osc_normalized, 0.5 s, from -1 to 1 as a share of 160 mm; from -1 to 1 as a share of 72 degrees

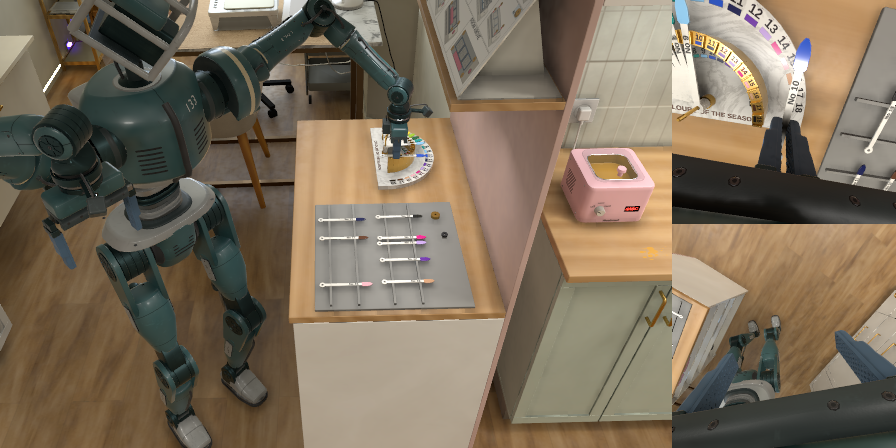R 375 -301 506, 0 0 -100, 0 -100 0, 110. L 247 641 111, 0 0 -100, 68 -74 0, 7. Base. Camera 1137 -554 1191, -51 53 -68, 73 68 -1

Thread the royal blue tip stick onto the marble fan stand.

[0.000, 0.000, 0.000, 0.000, 0.000, 0.000, -1.00, -0.347, 0.503, -0.018, 0.001, 0.004, -0.024, 1.00, 0.000, 0.000, 0.000]
